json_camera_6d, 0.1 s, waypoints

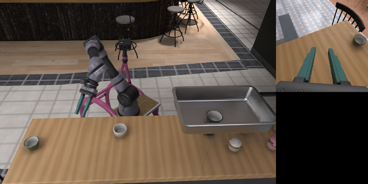R -292 107 1069, -33 94 -12, -88 -26 39, 32. Camera 973, 1 -78 -63
{"arm": {"position": [-0.292, 0.107, 1.069], "rotation": [-0.334, -0.236, -0.912, -0.883, -0.260, 0.391], "gripper": 0.032}}

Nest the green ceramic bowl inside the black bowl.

{"arm": {"position": [-0.369, 0.124, 1.082], "rotation": [-0.388, -0.263, -0.884, -0.828, -0.323, 0.459], "gripper": 0.032}}
